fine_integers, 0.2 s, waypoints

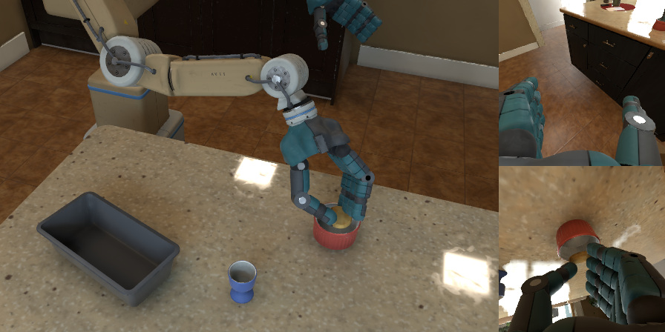R 741 -499 88, 53 -31 -78, 77 56 30, 16, tips 0 -23 180, 43 19 183, 14 19 183, -14 19 183, -43 19 183. L 628 261 81, 66 -51 -55, -62 -78 -2, 156, tips 0 97 180, 43 -93 183, 14 -93 183, -14 -93 183, -43 -93 183. Camera 772 -1182 741, -22 73 -64, 95 31 2
74139,-49917,8837,12249,21474,-114,1636,0,-2278,17970,4273,1939,18306,1424,1941,18307,-1424,1937,18305,-4273,1937,18305,62755,26123,8119,23825,-8480,12998,15640,0,9662,18022,4273,-9340,18342,1425,-9340,18342,-1424,-9340,18342,-4273,-9340,18342

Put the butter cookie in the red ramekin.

74111,-49954,7645,12260,21484,-119,191,0,-1630,17763,4273,1711,18221,1424,1711,18221,-1424,1711,18221,-4273,1711,18221,62751,26143,8109,23821,-8476,13011,15640,0,9662,18022,4273,-9340,18342,1424,-9340,18342,-1424,-9340,18342,-4273,-9340,18342
